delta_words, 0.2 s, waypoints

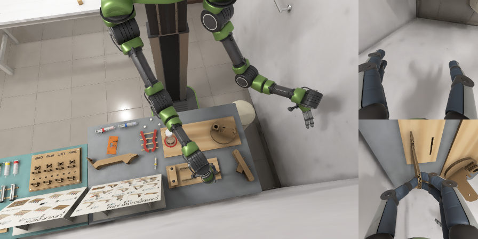R 166 1128 139, 36 91 19, -24 -10 97, 0, tips 0 -7 144, 12 10 146, -12 10 147. L 704 1105 456, 40 88 -27, -11 33 94, 126, tips 0 75 145, 12 -74 147, -12 -74 147. Base. Camera 2096, -1 93 37, 100 1 0

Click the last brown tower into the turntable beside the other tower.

R right 15 up 31 away 12 tipaway 0t500527482i500477488m500475487 L right 0 tipaway 0 B500500500
